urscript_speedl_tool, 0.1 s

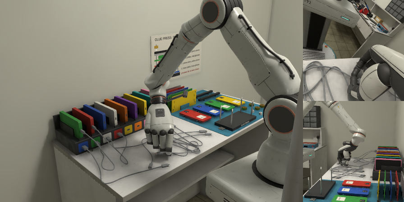R 53 566 971, 6 100 -6, 0 -6 -100, 0, tips 25 59 154, 26 76 157, 9 64 89, -14 61 79, -31 60 72. Base. Camera 572, -1 34 94, 100 2 0

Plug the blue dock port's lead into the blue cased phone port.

speedl(in_tool([0.000, -0.003, 0.012, -0.01, -0.03, 0.44]), a=5)
rq_move(255)
set_thumb([0.000, 0.000, 0.000])
set_index([0.000, 0.000, 0.000])
set_middle([0.000, 0.000, 0.000])
set_ring([0.000, 0.000, 0.000])
set_little([0.000, 0.000, 0.000])
set_base([0.000, 0.000, 0.00])
